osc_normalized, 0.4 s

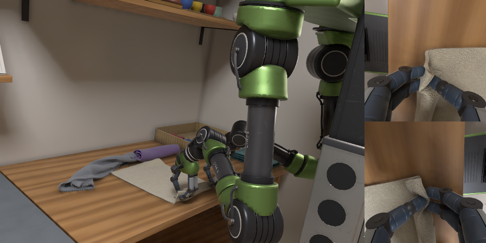R 357 -85 28, 5 0 -100, -100 3 -5, 0, tips 0 -7 142, 12 9 145, -12 8 145. L 356 96 28, 5 0 -100, 100 4 5, 1, tips 0 9 142, 12 -8 144, -12 -10 145. Base. Camera -295 906 533, 63 -74 -23, -73 -67 13

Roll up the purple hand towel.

[0.003, 0.000, 0.006, -0.009, 0.017, 0.000, 1.00, 0.000, -0.076, 0.047, 0.000, 0.064, 0.033, 0.000, 0.066, 0.028, 0.007, 0.004, 0.001, 0.004, 0.014, 0.000, 1.00, 0.000, 0.079, 0.046, 0.000, -0.063, 0.032, 0.000, -0.059, 0.035, 0.000, 0.000, 0.000]
